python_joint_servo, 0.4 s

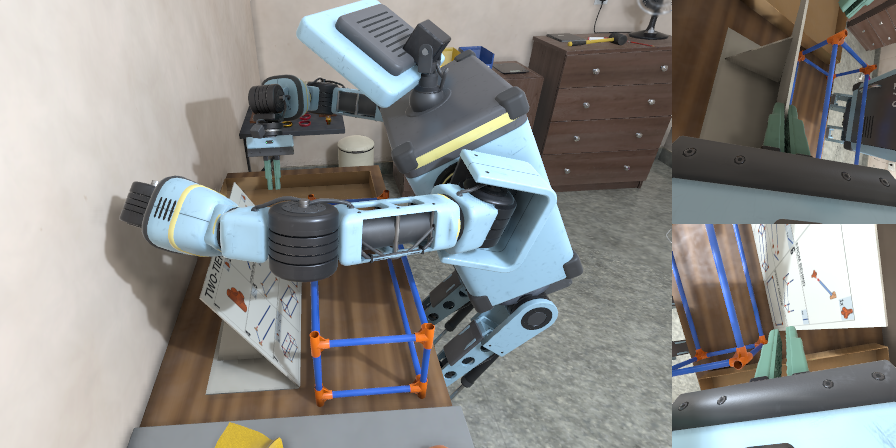R joints 116 37 -73 108 -79 85 159, 471 -82 254, -2 38 -93, 100 5 0, 8. L joints 132 31 -109 67 -29 85 131, 554 135 254, -37 -60 -71, -87 -4 49, 3. Torso joints 392. Base. Camera 309 885 770, 1 -83 -55, -100 1 -3
right.servo_j([2.022, 0.648, -1.268, 1.882, -1.372, 1.485, 2.774])
right.gripper.move(0.008)
left.servo_j([2.304, 0.549, -1.905, 1.174, -0.514, 1.485, 2.283])
left.gripper.move(0.003)
torso.move(0.392)
base.move(0.000, 0.000, 0.000)

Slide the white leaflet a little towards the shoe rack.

right.gripper.move(0.009)
left.servo_j([2.337, 0.571, -1.899, 1.220, -0.516, 1.480, 2.314])
left.gripper.move(0.000)
